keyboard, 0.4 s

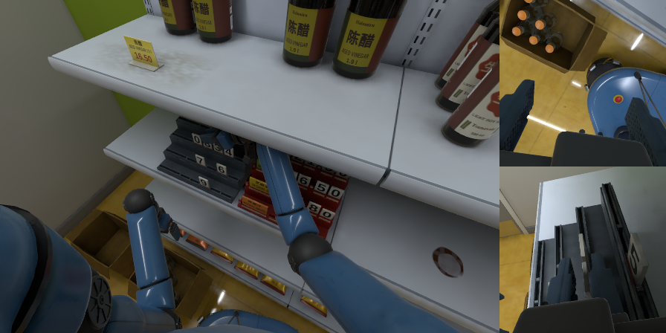R -136 495 530, -78 48 40, 46 0 89, 19. L -306 771 319, 0 100 0, 99 0 -15, 94. Base. Head 13 51. Camera 1556, 0 78 63, 100 0 0

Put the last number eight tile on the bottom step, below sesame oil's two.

R> a7 f6 w4
